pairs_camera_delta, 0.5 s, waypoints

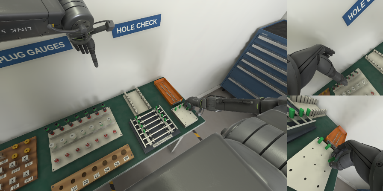R 284 78 811, -4 57 82, -49 -72 48, 16, tips 12 25 105, 20 53 105, 5 53 106, -8 34 55, -18 33 50. L -189 -142 467, 0 62 78, 48 69 -55, 81, tips 13 10 103, 18 -89 104, 3 -90 105, -11 -90 102, -24 -88 86. Base. Head -29 52. Camera 1557, 0 -62 -79

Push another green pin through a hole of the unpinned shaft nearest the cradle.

R: position x=+0 y=+0 z=+0 grip=-13 thumb thumb_x=+2 thumb_y=+6 thumb_z=-1 index index_x=-2 index_y=-8 index_z=-1 middle middle_x=-2 middle_y=-6 middle_z=-1 ring ring_x=+0 ring_y=+0 ring_z=+0 little little_x=+0 little_y=+0 little_z=+0 | L: position x=+0 y=+0 z=+0 | base forward=-1 left=-1 turn_left=+0.1
